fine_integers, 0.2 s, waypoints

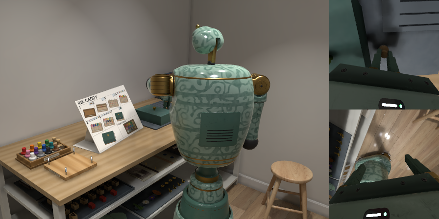R 351 -216 691, 0 0 -100, 0 -100 0, 110. L 658 142 898, 18 10 -98, 49 -87 0, 17. Base. Camera -1333 388 1573, 94 -11 -32, -11 -99 2
35078,-21569,69086,31408,-4,-54,11000,65795,14156,89796,-29787,-7736,-3013,1675,0,0,0

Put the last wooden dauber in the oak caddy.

35055,-21553,69103,31417,2,-3,11000,65675,14243,91811,-29780,-7741,-3024,37,11,-6,1
